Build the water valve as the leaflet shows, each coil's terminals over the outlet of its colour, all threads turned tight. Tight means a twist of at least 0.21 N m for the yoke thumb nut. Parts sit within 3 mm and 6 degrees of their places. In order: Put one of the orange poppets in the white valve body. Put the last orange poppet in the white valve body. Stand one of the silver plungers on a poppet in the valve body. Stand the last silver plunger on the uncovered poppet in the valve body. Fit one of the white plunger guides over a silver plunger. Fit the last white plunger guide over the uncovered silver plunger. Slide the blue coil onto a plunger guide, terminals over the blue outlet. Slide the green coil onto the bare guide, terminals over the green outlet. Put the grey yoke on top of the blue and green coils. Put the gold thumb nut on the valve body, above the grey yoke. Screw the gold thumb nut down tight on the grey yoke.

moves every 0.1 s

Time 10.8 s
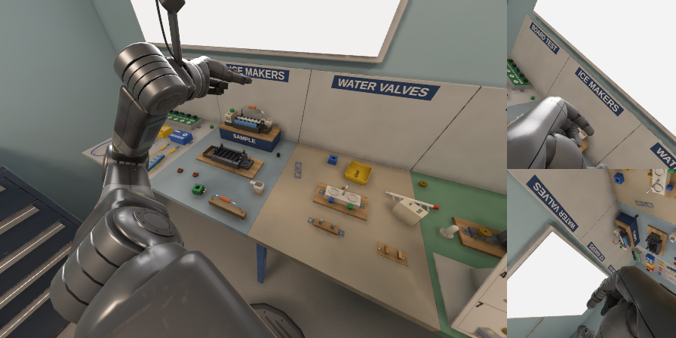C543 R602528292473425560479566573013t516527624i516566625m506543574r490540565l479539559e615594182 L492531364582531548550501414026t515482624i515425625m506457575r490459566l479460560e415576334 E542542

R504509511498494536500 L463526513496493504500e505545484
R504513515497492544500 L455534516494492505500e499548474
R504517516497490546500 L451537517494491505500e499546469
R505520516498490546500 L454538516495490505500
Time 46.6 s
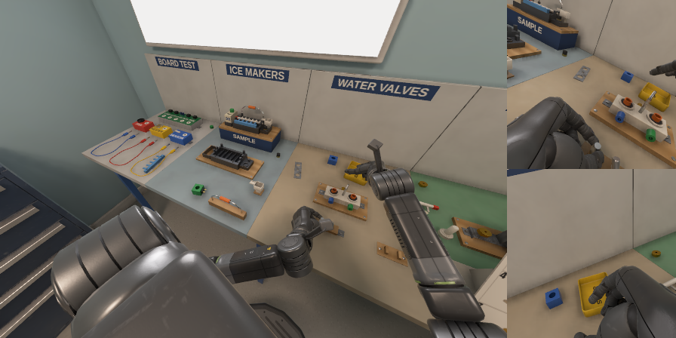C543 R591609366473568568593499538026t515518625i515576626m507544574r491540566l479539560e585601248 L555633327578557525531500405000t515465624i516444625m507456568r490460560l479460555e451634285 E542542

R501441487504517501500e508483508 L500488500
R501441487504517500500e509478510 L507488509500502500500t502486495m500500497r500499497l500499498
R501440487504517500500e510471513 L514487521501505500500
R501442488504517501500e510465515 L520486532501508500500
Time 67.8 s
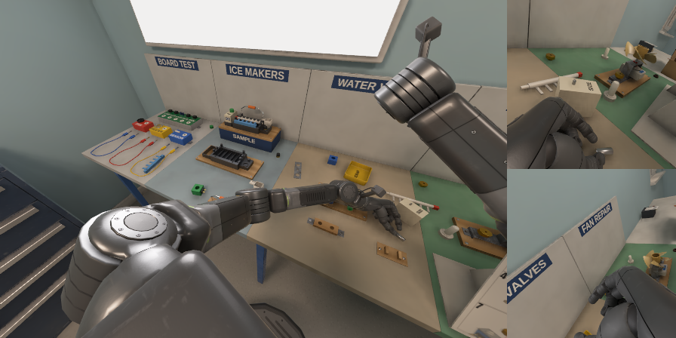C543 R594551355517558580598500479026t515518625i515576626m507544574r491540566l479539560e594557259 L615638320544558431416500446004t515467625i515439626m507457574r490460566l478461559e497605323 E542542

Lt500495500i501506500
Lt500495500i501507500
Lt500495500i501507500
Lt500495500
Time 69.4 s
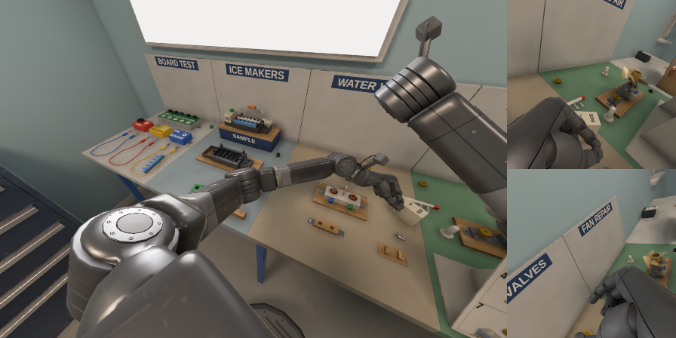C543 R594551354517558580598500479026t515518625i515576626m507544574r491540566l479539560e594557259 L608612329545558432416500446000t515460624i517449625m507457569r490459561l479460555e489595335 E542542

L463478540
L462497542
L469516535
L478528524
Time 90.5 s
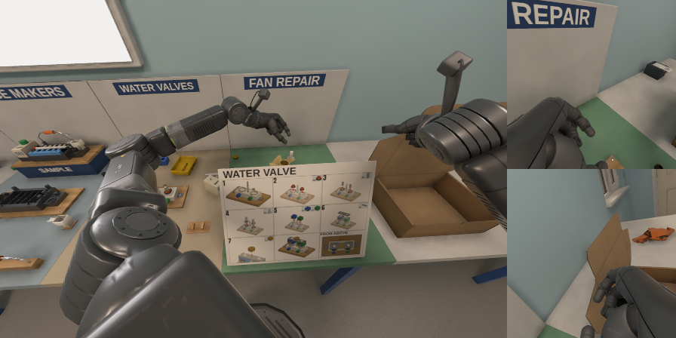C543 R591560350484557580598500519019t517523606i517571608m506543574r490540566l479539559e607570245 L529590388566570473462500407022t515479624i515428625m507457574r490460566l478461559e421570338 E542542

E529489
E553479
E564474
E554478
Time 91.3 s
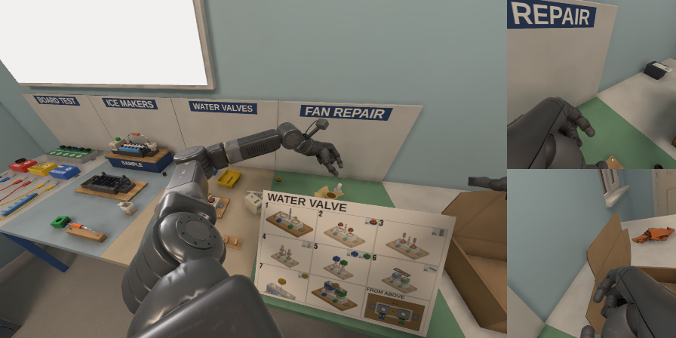C536 R621562318508557582600500490019t517523606i517571608m506543574r490540566l479539559e607573213 L572593372555571456438500422022t515479624i515428625m507457574r490460566l478461559e454573355 E559535

hold
hold
L501500500
L507508506501498502500
L514518513502496503500
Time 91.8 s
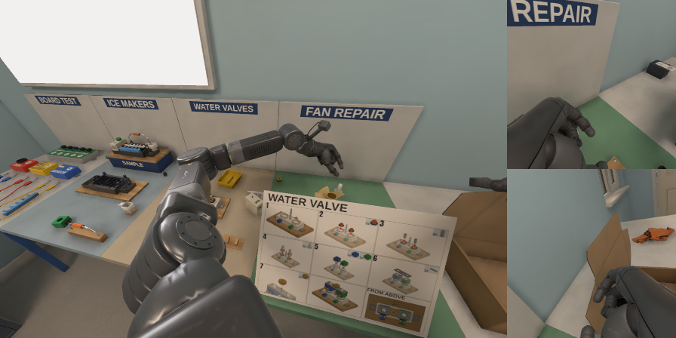C536 R621562318508557582600500490019t517523606i517571608m506543574r490540566l479539559e607573213 L574595374555572457439500421022t515479624i515428625m507457574r490460566l478461559e456574356 E559535

L522528522504494505500
L526535527504492506500
L527536527505491507500
L525535525505491507500
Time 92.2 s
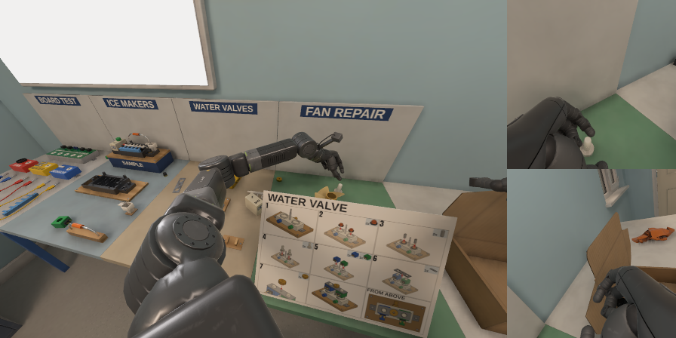C536 R621562318508557581600500490019t517523606i517571608m506543574r490540566l479539559e606573213 L584610386552579467448499415022t515479624i515428625m507457574r490460566l478461559e469581355 E559535

L520531521504493505500
L515528516503495503500
L509523510502497502500
L505518505
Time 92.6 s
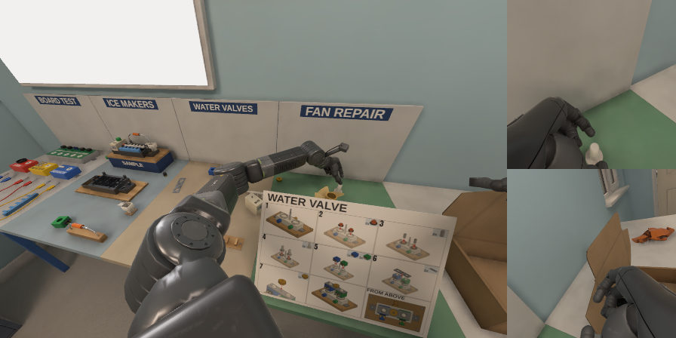C536 R621562318508557582600500490019t517523606i517571608m506543574r490540566l479539559e606573213 L590622392550582472453499412022t515479624i515428625m507457574r490460566l478461559e480586354 E559535

L502510502
L500503500
hold
hold
hold
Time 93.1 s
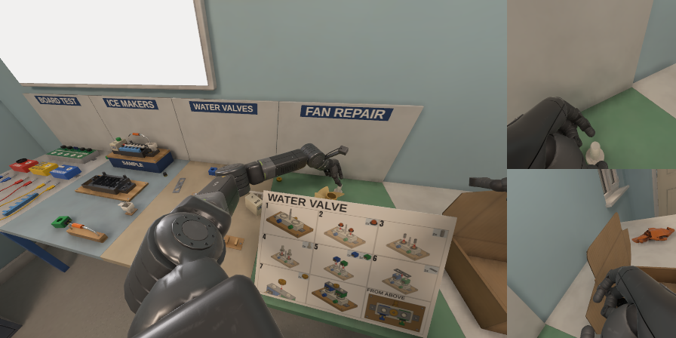C536 R621562318508557582600500490019t517523606i517571608m506543574r490540566l479539559e606573213 L590624393550582473453500412022t515479624i515428625m507457574r490460566l478461559e481587353 E559535

L503505504501500500500t500498500i500502500
L506512508t501494499i501507499m500500499r500500499l501500499
L507516507t500499500i500502500m499500501r499500500l501500500
L506516504t500494499i500506499m499500500r500500499l500500499
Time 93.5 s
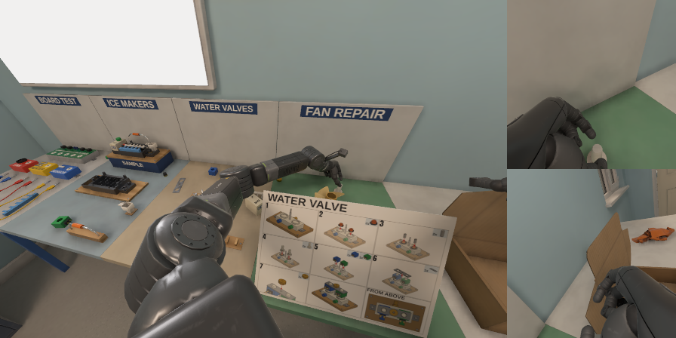C536 R621562318508557582600500490019t517523606i517571608m506543574r490540566l479539559e606573213 L592628396550582473453500412016t515475624i516432625m507457573r490460565l479461559e485589352 E559535

L504514501t499501500i499498500m500500501r500500501l500500501
L502510499
L500505498
Lt500501501
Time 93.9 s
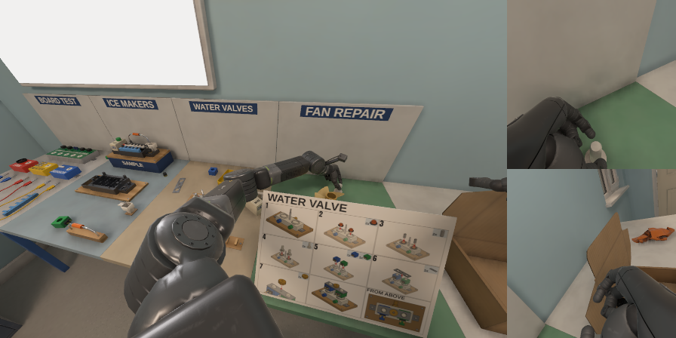C536 R621562318508557582600500490019t517523606i517571608m506543574r490540566l479539559e606573213 L593633396550582473453500412017t515476624i515430625m507457574r490460566l479461560e487591351 E559535

hold
hold
Lt500495500i500504500
Lt500494500
Lt500494500
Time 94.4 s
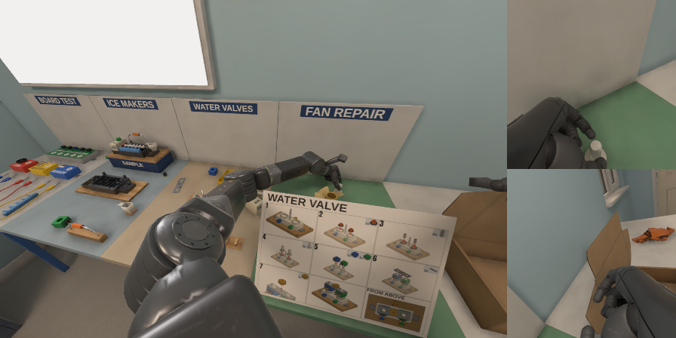C536 R621562318508557582600500490019t517523606i517571608m506543574r490540566l479539559e606573213 L593634396550582473453500412013t515473625i515433625m507457574r490460566l479461560e487591351 E559535

Lt500495500i500504501
Lt500495500
Lt500495500i500505500
Lt500495500i501507500
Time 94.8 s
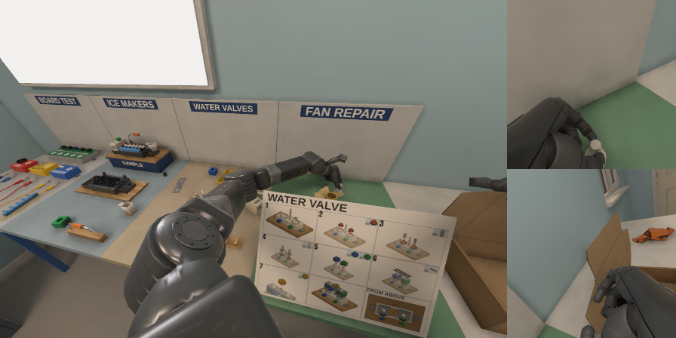C536 R621562318508557582600500490019t517523606i517571608m506543574r490540566l479539559e606573213 L593634396550582473453500412006t515467625i515436626m507457574r490460566l479461560e487591351 E559535

Lt500498499i500504499
Lt501493497i502508497m500500499r500500499l500500499
Lt501486495i502514495m500500497r500500497l501500497
Lt502481494i503517494
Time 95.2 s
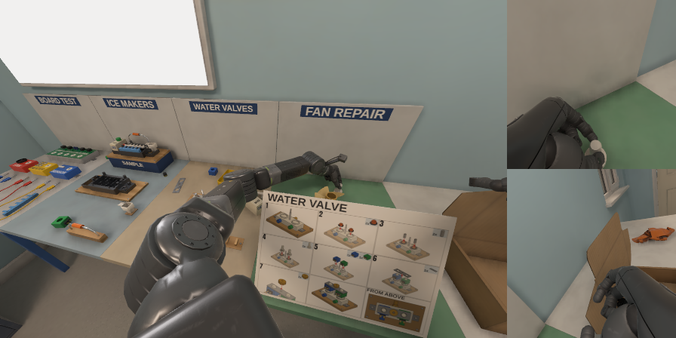C536 R621562318508557582600500490019t517523606i517571608m506543574r490540566l479539559e606573213 L593634396550582473453500412004t515466624i516439625m507456573r490460565l479461559e487591351 E559535

Lt502482494m500500497r500500497
Lm500500497r500500497l501500497
Lm500500497r500500497e502506497
L500498499m500500497r500500497e504512493
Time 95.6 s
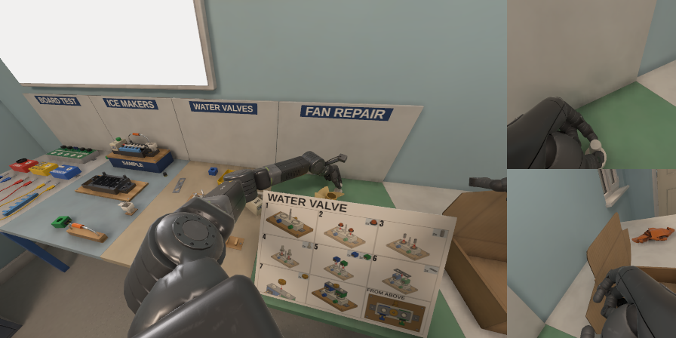C536 R621562318508557582600500490019t517523606i517571608m506543574r490540566l479539559e606573213 L593633396550582473453500412003t515465624i516439625m507456569r491460561l480461555e487591350 E559535

Lm500500497r500500497l500500498e506515491
Le506515490
Lm500500497r500499498l500499498e507515490
Le507514490
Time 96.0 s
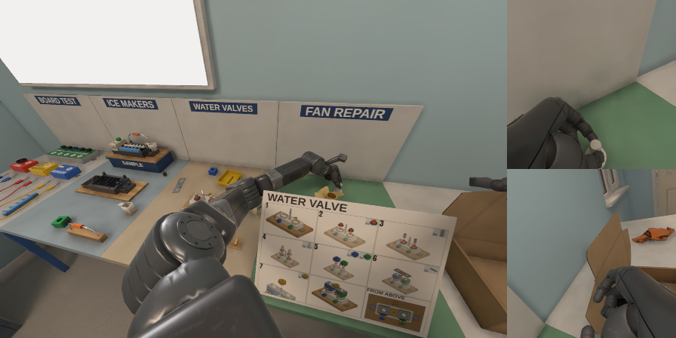C536 R621562318508557582600500490019t517523606i517571608m506543574r490540566l479539559e606573213 L593633396550582473453500412003t515465624i516439625m507456566r491460559l479461553e490598347 E559535

L499496499m500500497r499499498
L500493499
L499489499m500499498r499499499l500499499
L499485498
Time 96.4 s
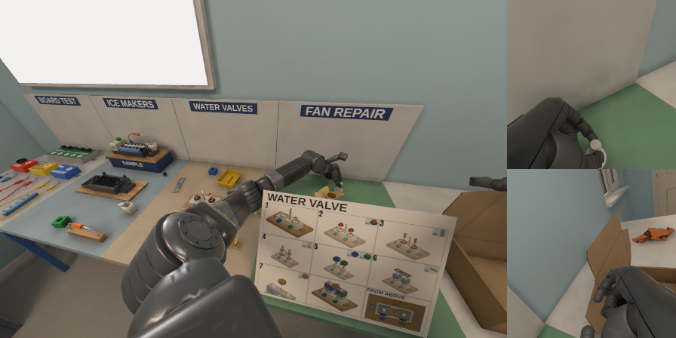C536 R621562318508557582600500490019t517523606i517571608m506543574r490540566l479539559e606573213 L593631396550582473453500412003t515465624i516439625m507456563r490459557l479460552e490599346 E559535

L494476498500497499500
L487466497500494500500r500498499l500499499
L479454496500490500500
L474444495500488500500
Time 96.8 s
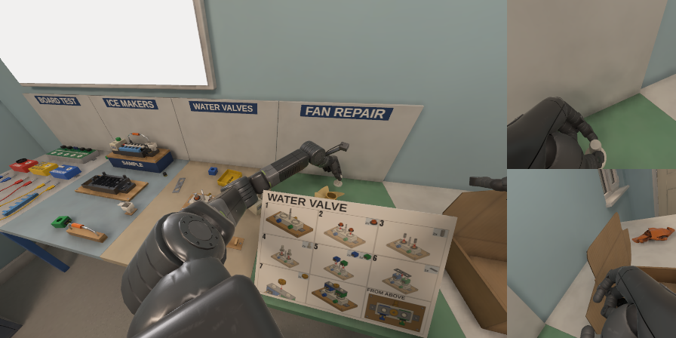C536 R621562318508557582600500491019t517523606i517571608m506543574r490540566l479539559e606573213 L588618396553582478460500408003t515465624i516439625m507455563r490457556l478458551e484597348 E559535

L471441494500486500500
L469441494500486500500
L462448494500485500500
L453457493500485500500
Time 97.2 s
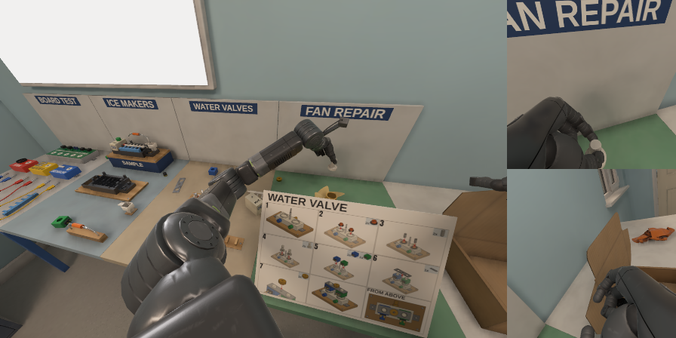C536 R621562318508557582600500491019t517523606i517571608m506543574r490540566l479539559e606573213 L578598395556582488477501403003t515465624i516439625m507455563r490457556l478458551e475591352 E559535

L443472492499485500500
L437485492499485500500
L439494492499486500500
L444498492499488501500
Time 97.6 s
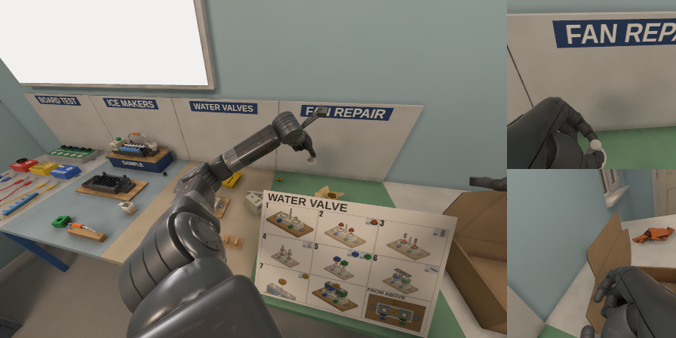C536 R621562318508557582600500491019t517523606i517571608m506543574r490540566l479539559e607573213 L554588392558581500500501400003t515465624i516439625m507455563r490457556l478458551e455585352 E559535

L448499492500490501500e457494487
L449500492500490501500e467514481
L446500492499489500500e474527476
L441500493499487500500e474528472
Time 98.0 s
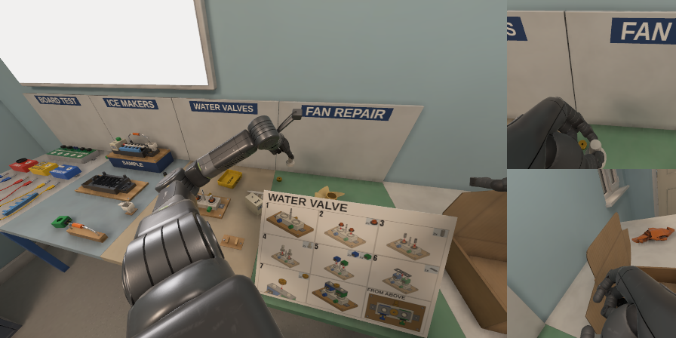C536 R621562318508557582600500491019t517523606i517571608m506543574r490540566l479539559e607573213 L530587389557581511517500402003t515465624i516439625m507455563r490457556l478458551e439588345 E559535

L436500493500486501500e476530469
L434501492500486501500e480532466
L433501491499486501500e484532465
L434500492499486501500e486527466
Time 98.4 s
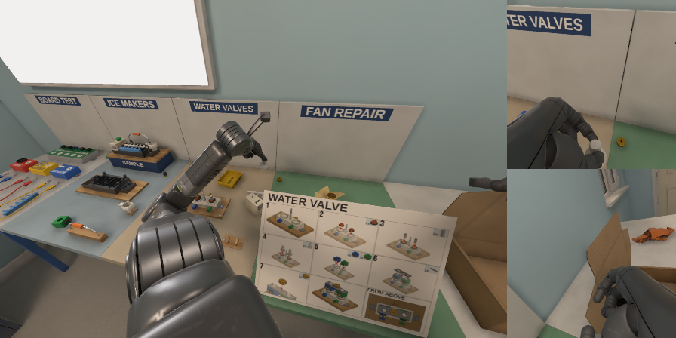C536 R621562318508557582600500491019t517523606i517571608m506543574r490540566l479539559e607573213 L503588387554581522536500407003t515465624i516439625m507455563r490457556l478458551e431601331 E559535

L434501492499486501500t503483494e487523466
L434501492499486501500e488520466
L434501492500486501500e489518467
L435502492500485501500e487512467
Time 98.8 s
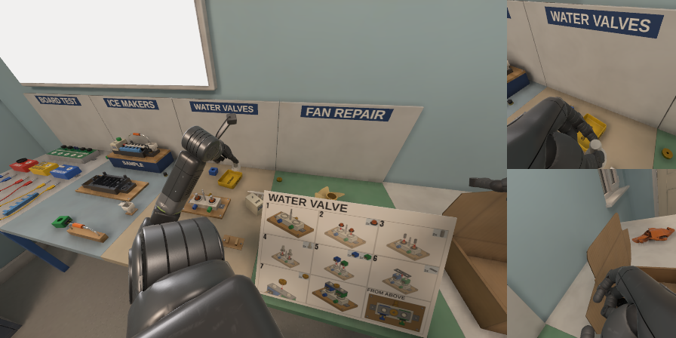C536 R621562318508557582600500491019t517523606i517571608m506543574r490540566l479539559e607573213 L479588385550581530552500415003t516465624i516439625m507455563r490457556l478458551e427610317 E559535

L435503493499485500500e480505465
L436506493499485500500e482504463
L439514493499484500500e490510462
L450526493500485501500
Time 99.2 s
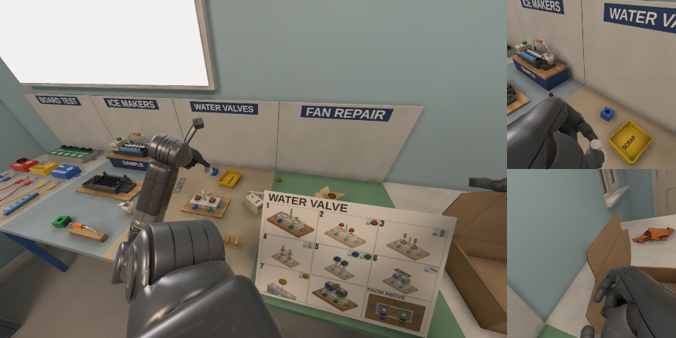C536 R621562318508557582600500491019t517523606i517571608m506543574r490540566l479539559e607573214 L449591382541581541571499430003t516465624i516439625m507455563r490457556l478458551e421613303 E559535

L461537495500486501500
L473541496500488500500
L483539497500490500500
L491531498500493501500
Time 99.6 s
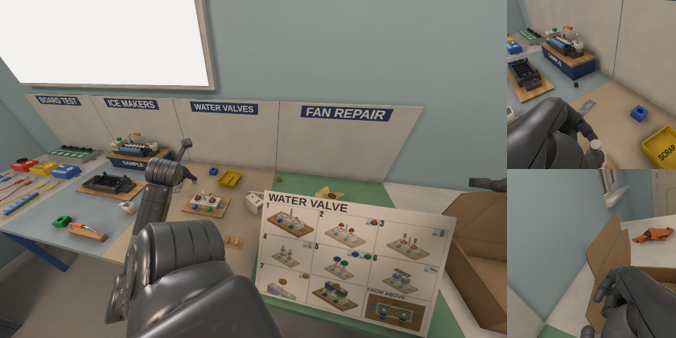C536 R621562318508557582600500490019t517523606i517571608m506543574r490540566l479539559e607573214 L436607381533581547582499443003t516465624i516439625m507455563r490457556l478458551e425621287 E559535

L495524499e506507482
L498513499
L500504499
hold
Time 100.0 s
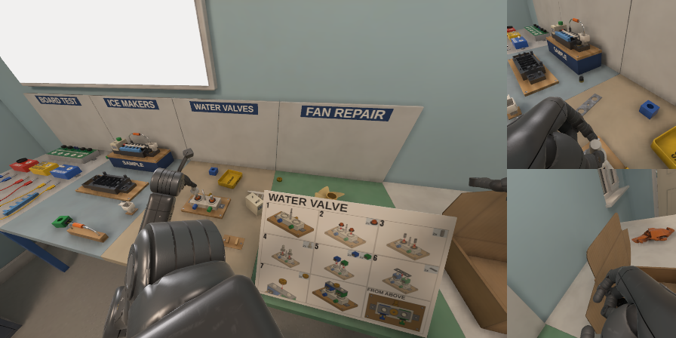C536 R621562318508557582600500490019t517523606i517571608m506543574r490540566l479539559e607573214 L434614380531582548584500446003t516465624i516439625m507455563r490457556l478458551e427623282 E559535

hold
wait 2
L502499501
hold
hold
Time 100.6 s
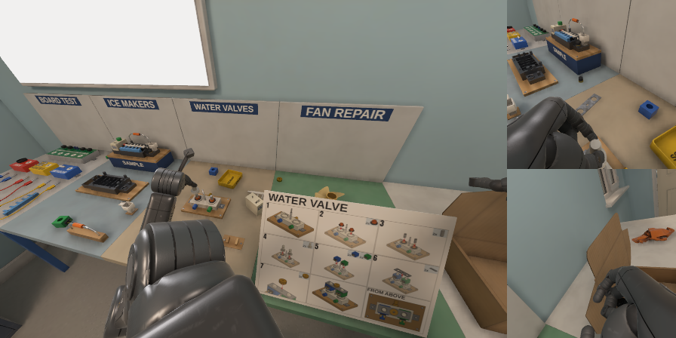C536 R621562318508557582600500490019t517523606i517571608m506543574r490540566l479539559e607573214 L435614381531582548584500446003t516465624i516439625m507455563r490457556l478458551e427623282 E559535

hold
L503499499500500501500
L505500499500500503500
L504501499
L502502499
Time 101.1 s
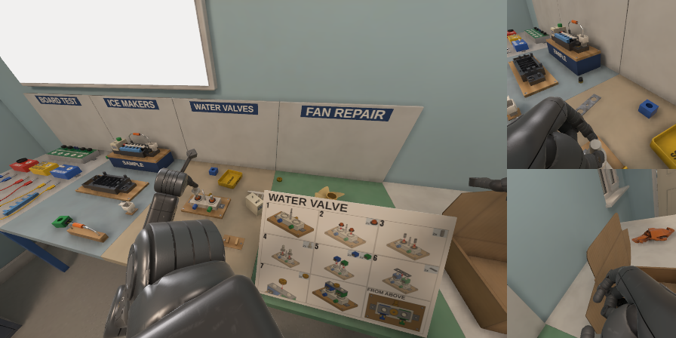C536 R621562318508557582600500490019t517523606i517571608m506543574r490540566l479539559e607573214 L436614381529583548584502446003t516465624i516439625m507455563r490457556l478458551e427623282 E559535

L501505499
L501508499
L501510499
L501510499
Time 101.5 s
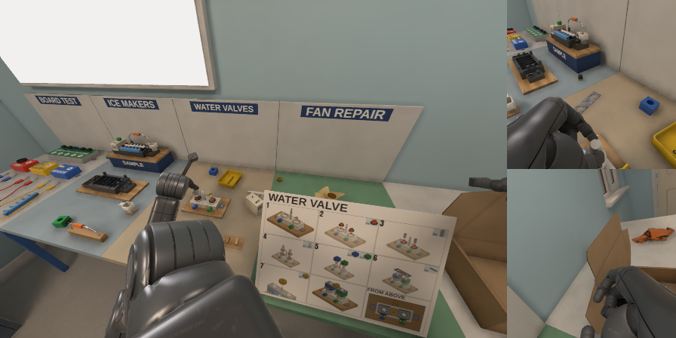C536 R621562318508557582600500490019t517523606i517571608m506543574r490540566l479539559e607573214 L436617381529583548584502445003t516465624i516439625m507455563r490457556l478458551e428624280 E559535

L501510500
L501510500
L501508499
L501505499
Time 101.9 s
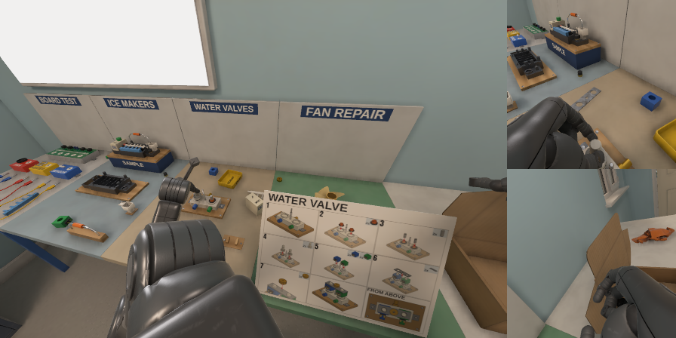C536 R621562318508557582600500490019t517523606i517571608m506543574r490540566l479539559e607573214 L436622381529583548584502445003t516465624i516439625m507455563r490457556l478458551e430626278 E559535

hold
hold
hold
Lt501491497i501509497
Lt501500500i500501500
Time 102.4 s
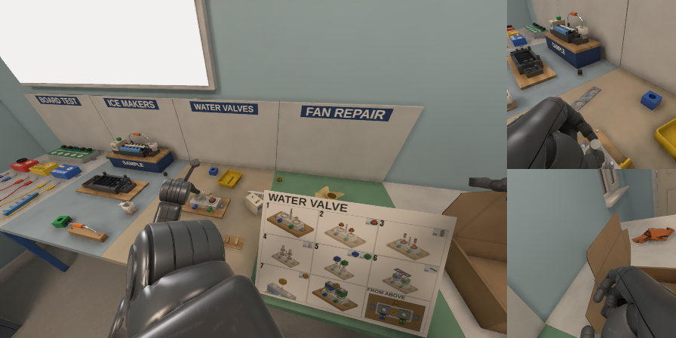C536 R621562318508557582600500490019t517523606i517571608m506543574r490540566l479539559e607573214 L436623381529583548584502446003t516465624i516439625m507455563r490457556l478458551e431626277 E559535

Lt500501500i500499500
Lt500501500i500498500
Lt500502500i500498500
Lt500502500i500498500
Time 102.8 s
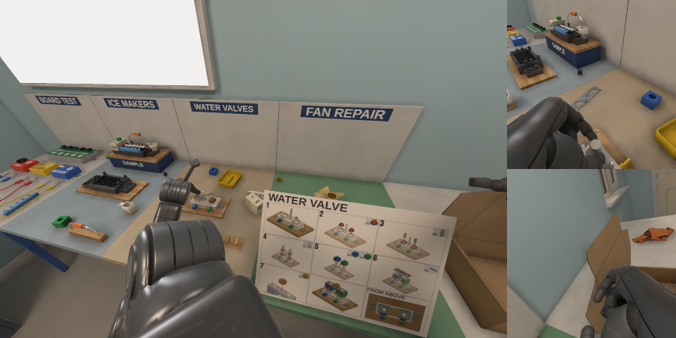C536 R621562318508557582600500490019t517523606i517571608m506543574r490540566l479539559e607573214 L436623381529583548584502446007t516467624i516436626m507455563r490457556l478458551e431626277 E559535

Lt500509500i500492500m500501504r500501504l500501503
Lt500510500i500492500
Lm500500506r500502507l501502506
Lm499500506
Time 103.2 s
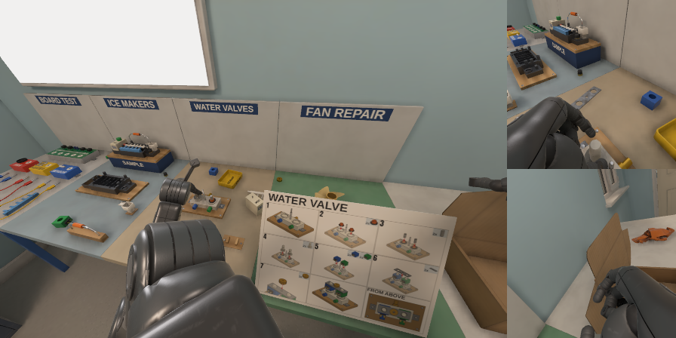C536 R621562318508557582600500490019t517523606i517571608m506543574r490540566l479539559e607573214 L436623381529583548584502446018t516476625i516429626m507456566r490458559l478459553e430626277 E559535

Lm499500506r500499503l500500503
Lm500501505r500500502l500500502
Lt500501500m500500502r500500502l500500502
Lm500500502r500501502
L500498499
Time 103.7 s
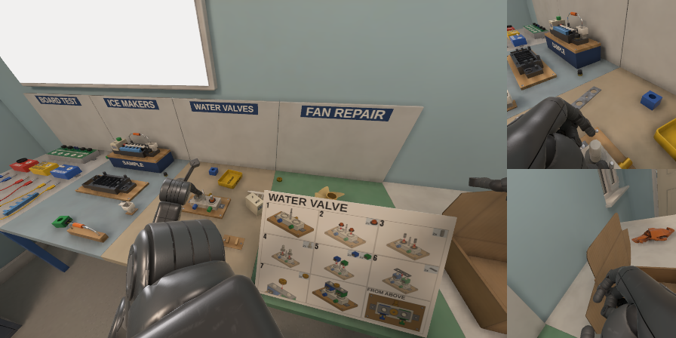C536 R621562318508557582600500490019t517523606i517571608m506543574r490540566l479539559e607573214 L436623381529583548584502445021t515478624i516427626m506457573r490459565l478461559e430626277 E559535

L500495498r500501501
L499489497
L498483496
L507483496500505499500e490494503
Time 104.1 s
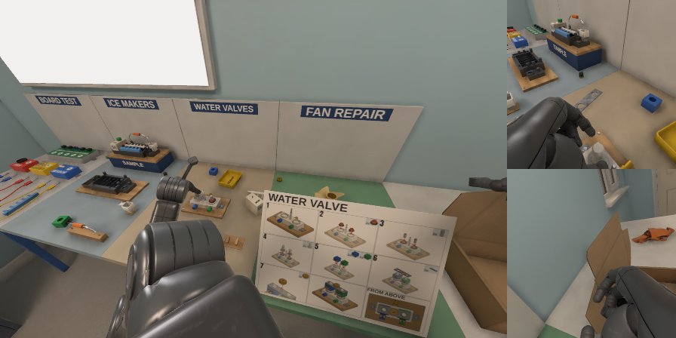C536 R621562318508557582600500490019t517523606i517571608m506543574r490540566l479539559e607573214 L435619380529583548584502446021t515478624i516427626m506457574r490460566l478460559e429625278 E559535

L524489496501514499500
L540493497501522498500
L549494497501526497500
L553493497501529497500
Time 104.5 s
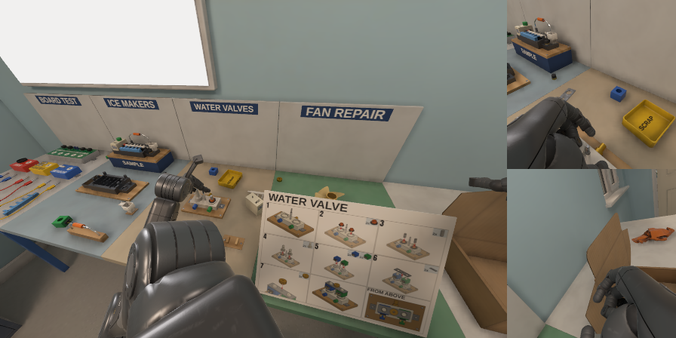C536 R621562318508557582600500490019t517523606i517571608m506543574r490540566l479539559e607573214 L450616378544581539566501425022t515478624i516427626m506457574r490460566l479460559e426623279 E559535

L555493497501530496500
L555493497501530496500
L555493497502530496500e492492520
L555493498501530496500e493491526
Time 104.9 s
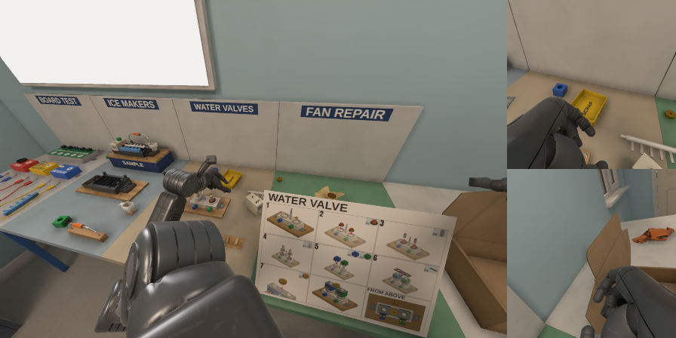C536 R621562318508557582600500490019t517523606i517571608m506543574r490540566l479539559e607573214 L473613376560578518528500404022t515478624i516427626m506457574r490460566l479460559e423620285 E559535

L556493498500530496500
L557493498500530496500
L557493498500530496500
L556493499499530497500
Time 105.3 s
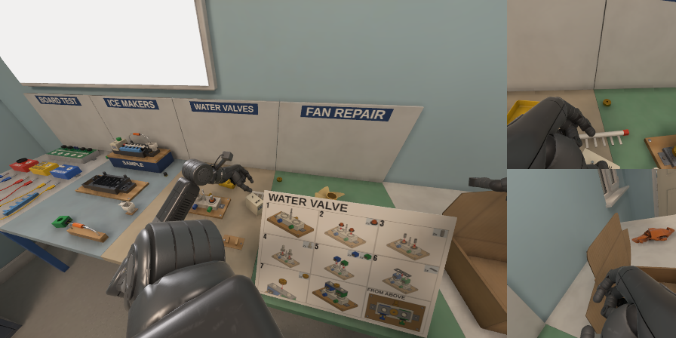C536 R621562318508557582600500490019t517523606i517571608m506543574r490540566l479539559e607573214 L497611374566574490485499401022t515478624i516427626m506457574r490460566l479460559e423617300 E559535

L554493499499529497500
L550493499500526497500
L544494498500522497500
L536495498500518498500
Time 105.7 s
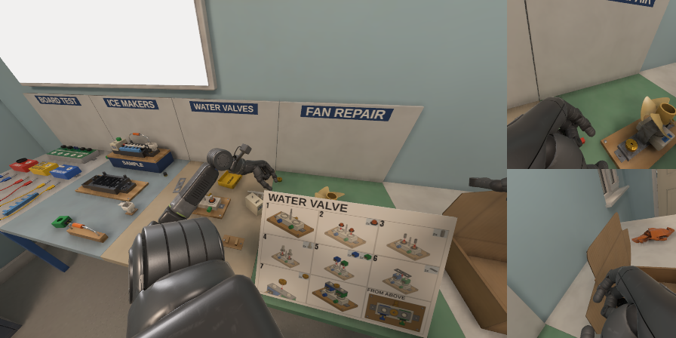C536 R621562318508557582600500490019t517523606i517571608m506543574r490540566l479539559e607573213 L515609373561572467453499412022t515478624i516427626m506457574r490460566l479460559e429611318 E559535

L528496499500514498500
L519496499500509498500
L508498499500504499500
L502498499
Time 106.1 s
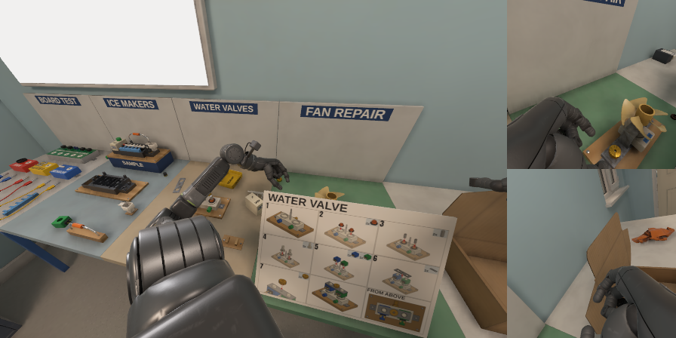C536 R621562318508557582600500490019t517523606i517571608m506543574r490540566l479539559e607573213 L525608372555570456437500422022t515478624i516427626m506457574r490460566l479460559e433609325 E559535

hold
hold
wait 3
L499500498
hold
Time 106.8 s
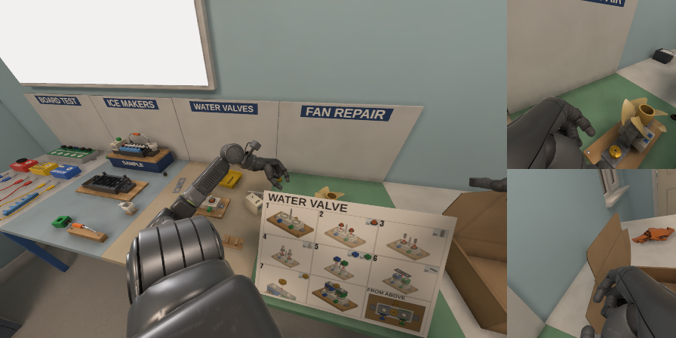C536 R621562318508557582600500490019t517523606i517571608m506543574r490540566l479539559e607573213 L525608372556570456437500422022t515478624i516427626m506457574r490460566l479460559e433609325 E559535

hold
hold
B498502500
B491509500
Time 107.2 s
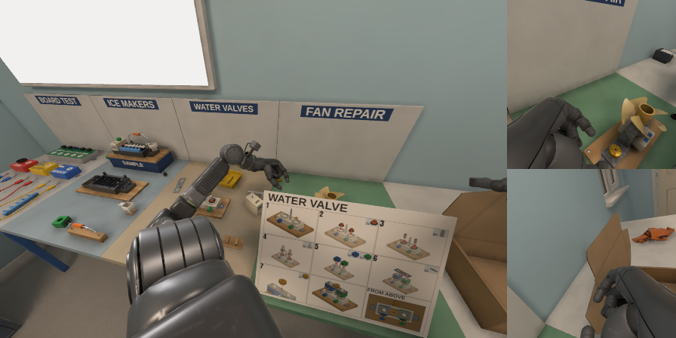C536 R621562318508557582600500490019t517523606i517571608m506543574r490540566l479539559e606573213 L525608372555571456438500422022t515478624i516427626m506457574r490460566l479460559e432609325 E559535

B481519500
B472529501
B465536501
B460541501
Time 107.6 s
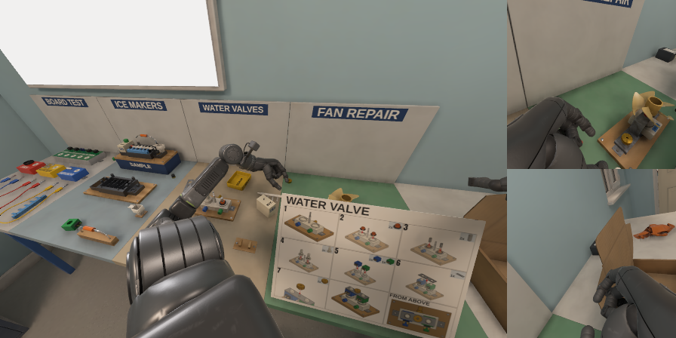C536 R620562318507557582600500491019t517523606i517571608m506543574r490540566l479539559e602573215 L523608372555571456438500422022t515478624i516427626m506457574r490460566l479460559e427609326 E559535

B458543501
B458543501
B461539501
B465534501
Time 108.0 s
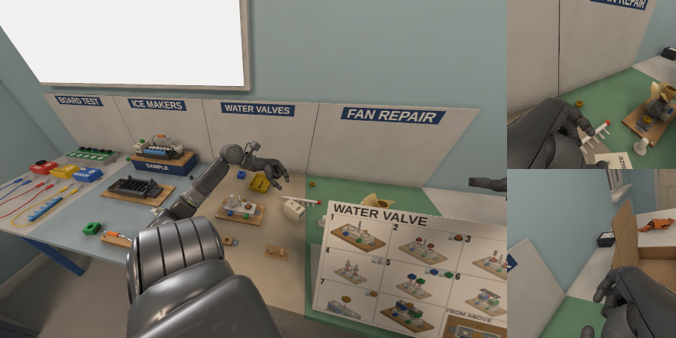C536 R621562318508557581600500490019t517523606i517571608m506543574r490540566l479539559e608573213 L525608372556570456438500422022t515478624i516427626m506457574r490460566l479460559e433609325 E559535

B473527501
B481519501
B491509500
hold
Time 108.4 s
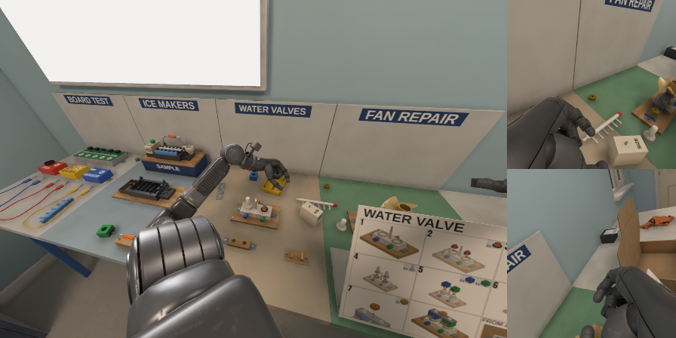C536 R622562318508557582600500490019t517523606i517571608m506543574r490540566l479539559e609573212 L526608372556570456438501422022t515478624i516427626m506457574r490460566l479460559e435609325 E559535

hold
hold
hold
hold
